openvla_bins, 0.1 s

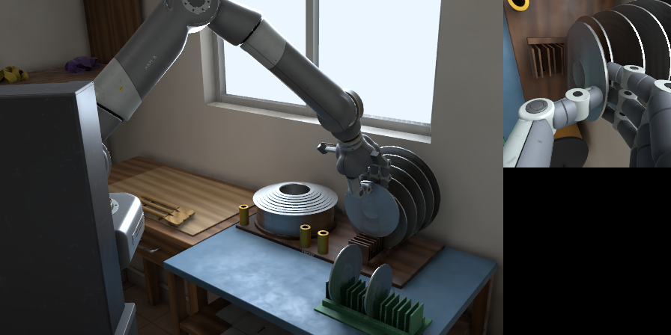R 300 58 1321, 37 67 64, 55 -72 43, 0, tips 0 7 166, 30 27 177, 0 27 177, -30 27 177. Base. Camera 721, -4 -94 -34

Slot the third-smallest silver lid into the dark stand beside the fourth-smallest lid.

128 130 129 127 128 129 1 128 128 128 128 128 128 128 128 128 128 128 128 128 128 128
